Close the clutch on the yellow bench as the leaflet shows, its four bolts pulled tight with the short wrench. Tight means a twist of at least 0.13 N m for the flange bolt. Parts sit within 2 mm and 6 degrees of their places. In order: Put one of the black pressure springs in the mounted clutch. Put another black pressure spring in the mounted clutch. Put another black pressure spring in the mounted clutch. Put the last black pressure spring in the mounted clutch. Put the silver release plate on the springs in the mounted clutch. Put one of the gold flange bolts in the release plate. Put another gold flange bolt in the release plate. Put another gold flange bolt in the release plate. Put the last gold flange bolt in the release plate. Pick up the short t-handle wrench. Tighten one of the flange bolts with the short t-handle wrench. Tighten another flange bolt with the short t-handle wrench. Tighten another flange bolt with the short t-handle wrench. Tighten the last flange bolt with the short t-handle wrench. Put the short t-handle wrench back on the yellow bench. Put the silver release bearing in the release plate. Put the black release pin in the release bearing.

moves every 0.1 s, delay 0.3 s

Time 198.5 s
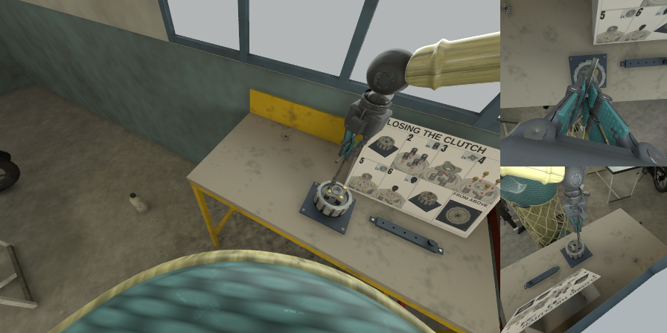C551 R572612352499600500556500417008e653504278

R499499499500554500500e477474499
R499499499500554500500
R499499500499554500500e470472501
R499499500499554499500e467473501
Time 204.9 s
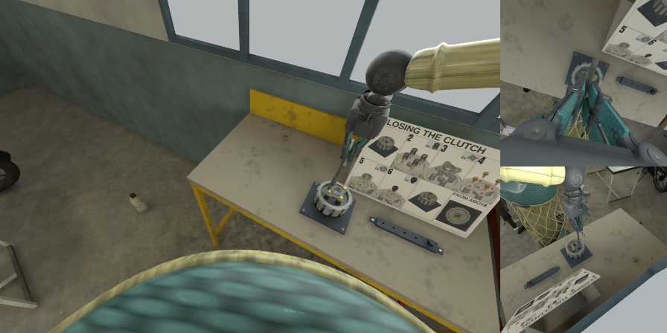C551 R572613352500600500584500446008e658511279

R499499500500554500500e485479498
R499499500500554500500
R498499499500554500500e481476499
R498499499500554500500
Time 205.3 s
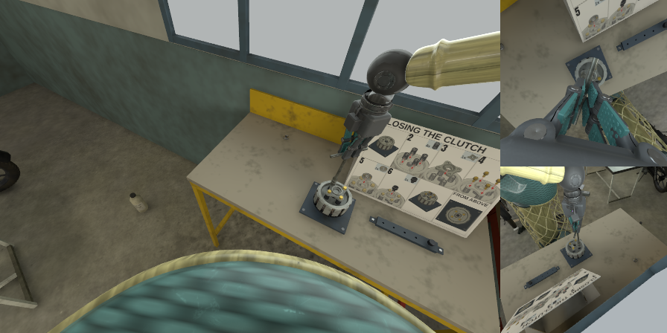C551 R573612352499600500529500404008e652502278

R499499500500553500500e475474499
R499499500500554500500e473474500
R499499500499554499500
R499499500499553499500e465471501
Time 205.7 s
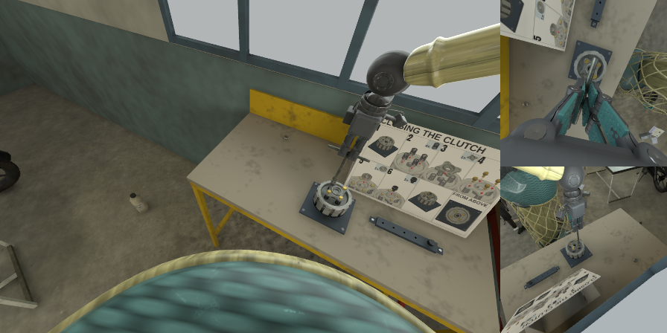C551 R572613352499600501441500419008e644492277

R499499499499554499500
R500499498499554500500
R500499498498553500500e458475502
R499499499498554500500
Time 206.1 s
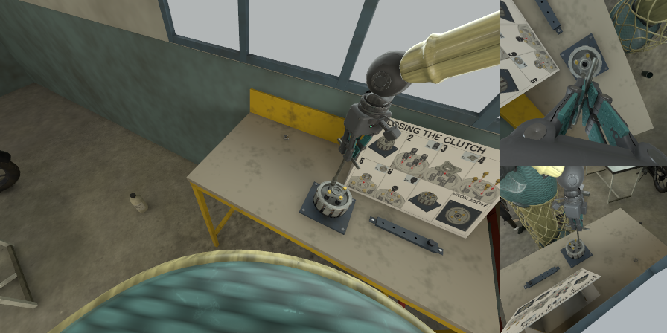C551 R572613352499600501401500487008e631480277

R499499499498554500500e455479504
R499499499499553500500
R499499499500553500500e454483503
R499499499500554500500
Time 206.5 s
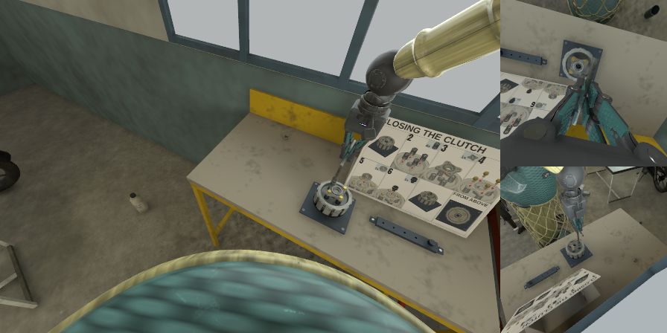C551 R572612352500600501417499556008e611468277

R499499499500554500500
R499499499499553499510e451490505
R499498500499537498507
R500499500500515498500
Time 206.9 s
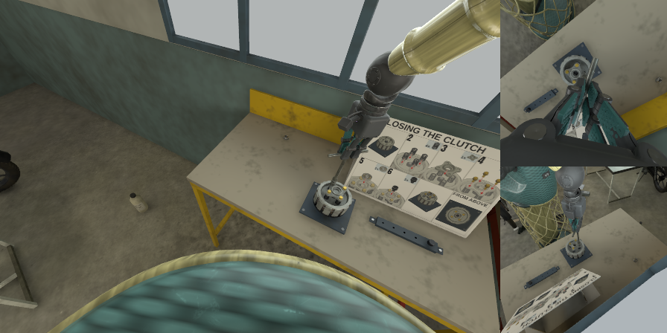C551 R572613352499600500494500600008e592462278

hold
R501500500500499500540
R500493500500494500540
R499484500500486500540
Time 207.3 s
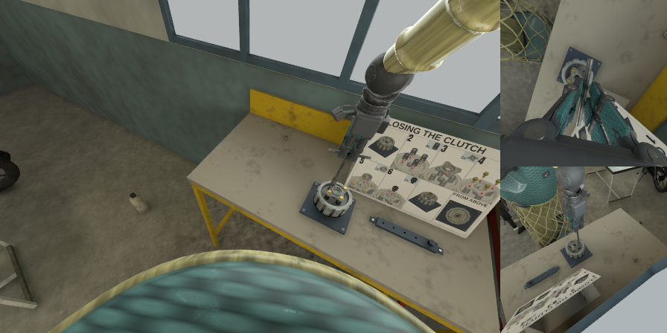C551 R573612352500600500537500593015e578459279

R499484499500471500538e528499485
R500492499500455500500e543506491
R502500501500447500500e550512496
R501501502500445500500
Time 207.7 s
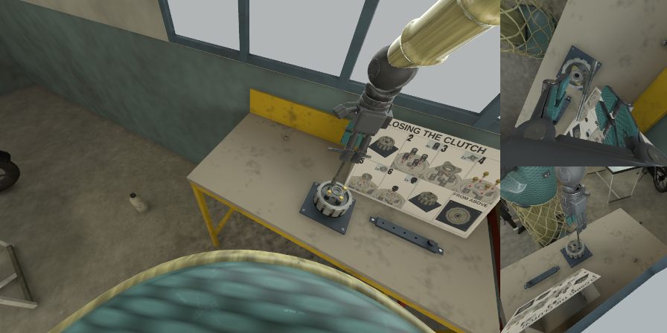C551 R572608352500600500522500598062e580458276

R500500501500445500500e552519497
R499499499500445500500e553522498
R500500499500446500500e550525499
R500501500500446500500
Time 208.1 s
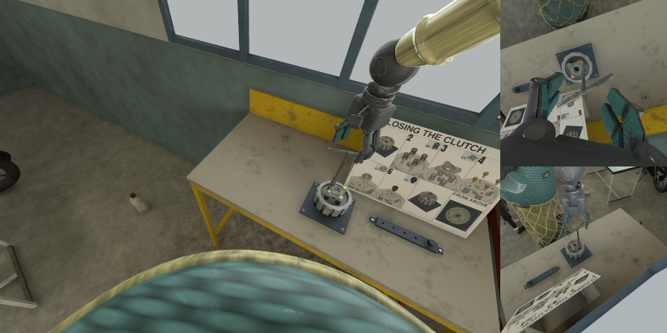C551 R572607352500600500446500584076e599462274

R500501501500445500500e545529500
R499500500500445500500e544531501
R499499500500446500500
R500500500500446500500e534530501
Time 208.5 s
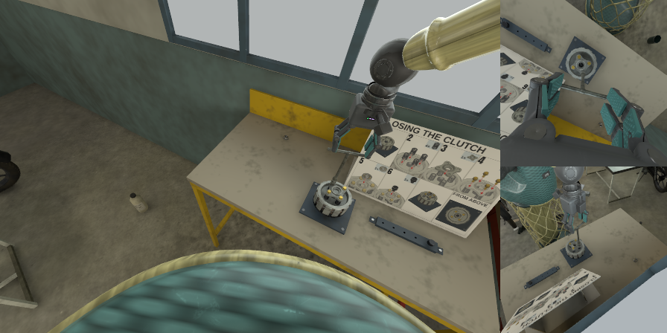C551 R572608352500600500401500516076e621472273

R499500500500445500500
R499500500500445500500e529529502
R500500500500446500500
R500501500500446500500e522527503
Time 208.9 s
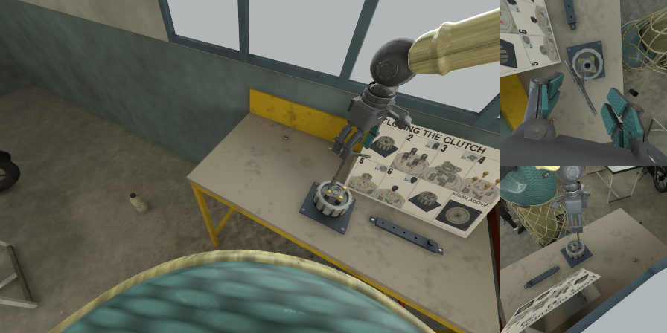C551 R572607352499600500422500438076e638485274

R499500500500446500500
R499500500500447499500e517523503
R500500500500448499500
R500500500500448500500e514521502
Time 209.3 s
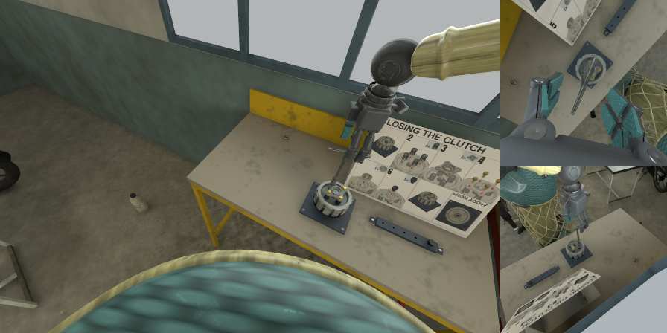C551 R572607352499600500493500400076e649497275

R499500500499448500500
R500500500500448500500e510519503
R499500500500447500500
R499500500500447500500e509517502
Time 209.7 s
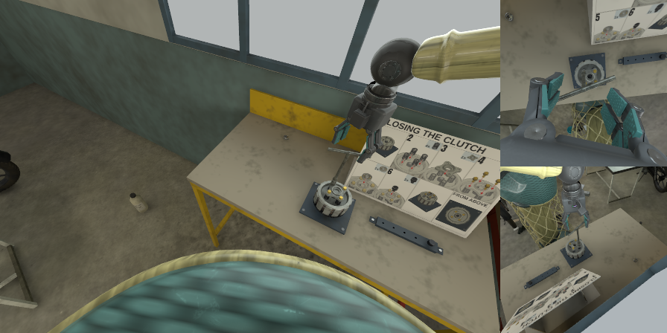C551 R572607352500600500567500425076e656507276

R500500500500448500500
R500500500500448500500e508516502
R499500500500454499500
R499500500500474499500
